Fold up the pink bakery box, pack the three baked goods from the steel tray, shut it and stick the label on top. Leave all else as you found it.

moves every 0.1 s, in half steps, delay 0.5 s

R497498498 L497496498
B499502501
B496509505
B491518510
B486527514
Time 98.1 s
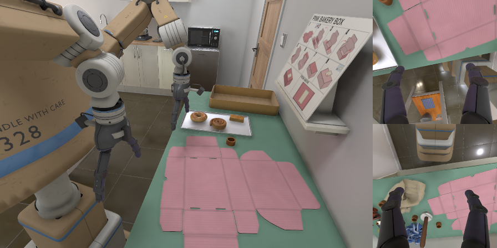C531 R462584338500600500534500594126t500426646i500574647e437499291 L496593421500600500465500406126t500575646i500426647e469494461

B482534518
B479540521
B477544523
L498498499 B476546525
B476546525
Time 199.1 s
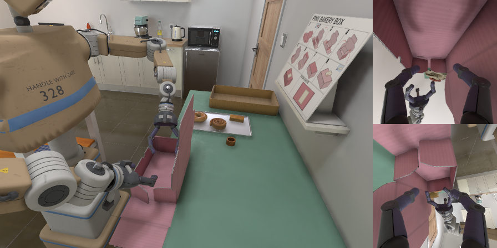C531 R466610360528562573413484547066t500459646i500541647e403540282 L481617395500574433600500501069t500546646i500460647e464544493

R450550475495566488500 L499532502t500499500
R452548474495564488500 L498518503
R457548475495560488500 L497518505
R463544476494554490500 Li500498502
R468538479495546492500
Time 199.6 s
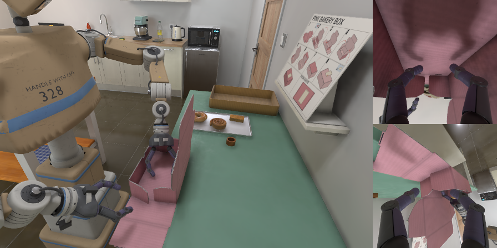C531 R454620345558563552445484582065t500459646i500540647e380546274 L479635387505583444600500508057t500539646i500465646e463551474

R476528486495534492500
R490512494496518495500e485554533
Re491522516
R502496504 Li500498503
hold
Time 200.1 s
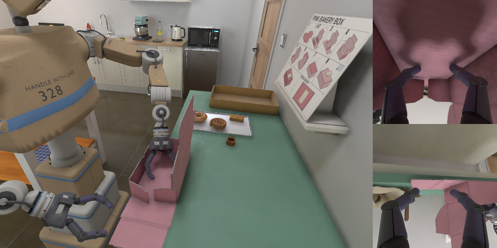C531 R443632337581557511493490599065t500459646i500540647e378570281 L479637386505582443600499508059t500539646i500463645e463553474

R501506505498502492500t500503500i500496500e486522515
R503526506493508480500t500511499i500484498e460554541 Li500497503
R503542506488512472500t500505499i500493499e446570561
R505544503488512472500t500498500i500503500e454562563
R514534499492508479500e474540548
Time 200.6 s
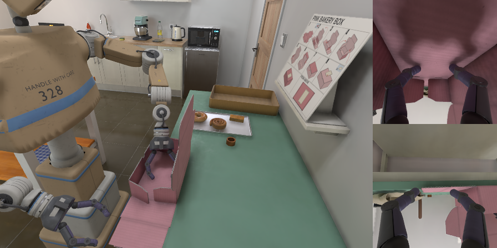C531 R439636335583556497508492599065t500459646i500540647e375582288 L480637386505582443600500508059t500538646i500463646e463553473

R531520495e493520524 Li500496502
R546506492e503506506
R550498490e507500500
R542488492e507494492 Lt500501500i500495502
R521472496503498502500
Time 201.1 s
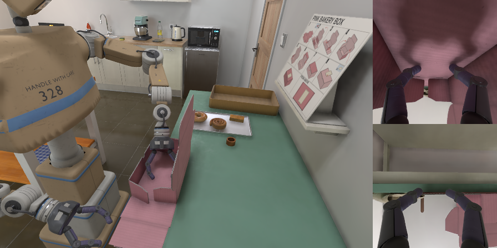C531 R441643335590541489514497599051t500465645i500532646e367593298 L480637386504582443600501508059t500538646i500463646e463553473

R508456498510492506500
R506448497516480512500
R514442496526468515500
R518440501533456519500 Li500495502
R519440507541450524500
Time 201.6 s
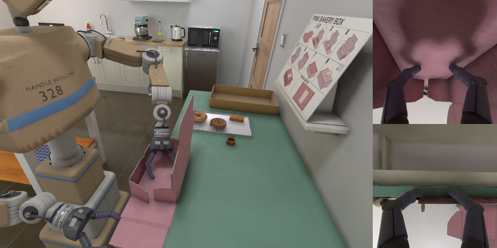C531 R451646333592537486516498599059t500462646i500538646e367596301 L480637386504582443600501508059t500538646i500463646e463553473

R521444512548450533500 L495518504t500501501i500494502
R523446520549456543500i500503500
R528444528545462550500i500503501 Li500494502
R534446541540470551500 Li500494502
R544450556532478551500
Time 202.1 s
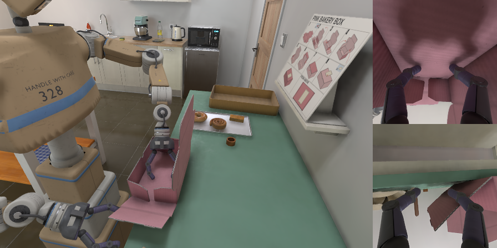C531 R455634333588546512496482598058t500461646i500536646e369575283 L480637386504582443600501508059t500539646i500463646e463553474

R550458569524484549500i500502500 Lt500502500
R555470576520488542500 Li500493502
R546486576518490529500
R530504571517492515500e566520538
R515514557507498504500i500502500
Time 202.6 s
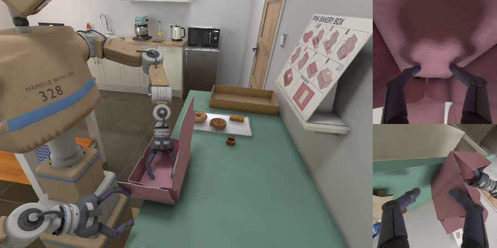C531 R462620341557556560478440577060t500461646i500538647e377556276 L480637386505582443600500508059t500538646i500463646e463553474

R505510542485504503500
R500506532464510507500 Lt500503501
R496504526447514511500
R496508523440516511500 Li500492502
R497510521440516511500
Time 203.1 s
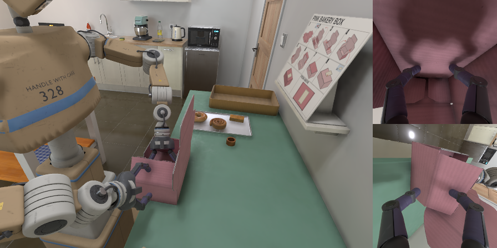C531 R473616358532557576492422562059t500461646i500537647e400560284 L480637386504582443600501508059t500538646i500462646e463553474

R498512520443516510500e595452586
R498516515447514508500e590448599 Lt500503500
R497520512449512507500t500501500i500499500e580450609
R495524509451512508500t500506499i500491499e570450622
R497520505459512506500t500507499i500489499e550454604 Li500491502
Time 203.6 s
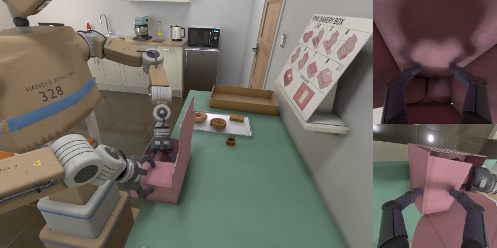C531 R473619366532579553502444583061t500461646i500539647e412557291 L480637386505582443600500508059t500538646i500463646e463553474

R497510501t500509499i500488498
R498502499492502502500t500510499i500488498
Rt500509499i500492499
Rt500506499i500497500
Rt500504500i500500501
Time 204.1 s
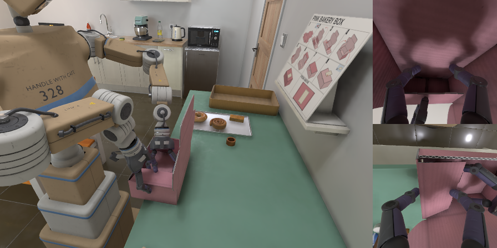C531 R473624369528596509516486598060t500461646i500538646e434545316 L480637386504582443600501508059t500538646i500463646e463553473

R497504501498500499500t500510499i500491499
R498514499496500500500 Lt500504501i500490502
R498524496493500500500t500513498i500488498e506502522
R498530496495500501500t500514497i500488497e506498522
R498530496495500501500t500515497i500488497e505498519
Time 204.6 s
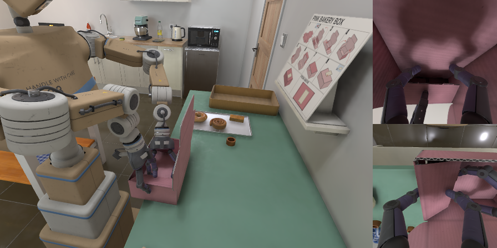C531 R473625368526596498519497598048t500465646i500530645e437541324 L480637386504582443600501508059t500538646i500463646e463553474

R498526496t500515497i500489498e504500514 Lt500504500
R498522496497502501500t500516496i500491498e503500511
R497520498497502501500t500516496i500492499 Li500489502
R496516500497500501500t500516495i500491498
R495516497t500516495i500489497
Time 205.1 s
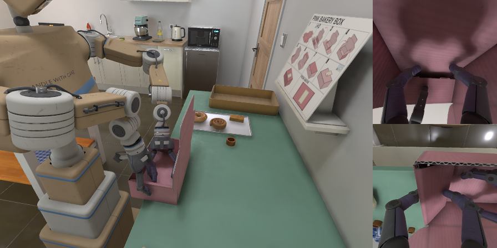C531 R473629367526596494520501598035t500470645i500522644e438541326 L480637386504582443600500508059t500538646i500463646e463553473

R496516495502498501500t500517495i500487496
R495516492507498500500t500516495i500483494
R493514491514496499500
R494512490520494498500t500517494i500480493e479522437
R493510489523494497500t500517494i500479492e474524434
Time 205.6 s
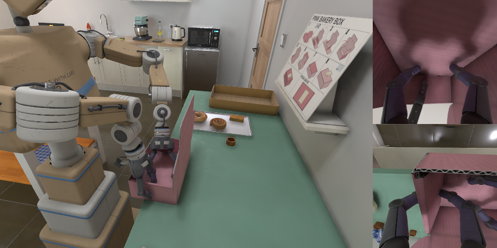C531 R473633365525596490521505598021t500477645i500515643e438540329 L480637386504582443600501508060t500539646i500463646e463553473

R494508487520494498500t500517494i500477491e474518438 Lt500502501i500489502
R494506490517494498500i500475489
R494504490513496498500t500515494i500473487
R494504490508498498500t500515494i500471486 Li500489501
Rt500515494i500469484
